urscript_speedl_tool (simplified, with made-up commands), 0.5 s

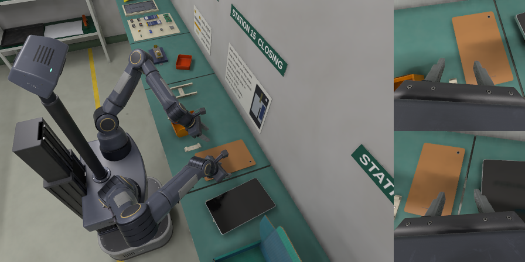R 116 973 521, 50 79 36, 58 0 -81, 60. L 43 972 720, 61 79 4, 6 0 -100, 60. Base. Camera 1897, 0 80 61, 100 1 0

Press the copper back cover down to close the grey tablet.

right: speedl(in_tool([-0.001, -0.002, 0.001, 0.00, 0.00, 0.00]), a=5)
right: rq_move(117)
left: speedl(in_tool([-0.002, -0.003, 0.000, 0.00, 0.00, 0.00]), a=5)
left: rq_move(117)
set_base([0.000, 0.000, 0.000])
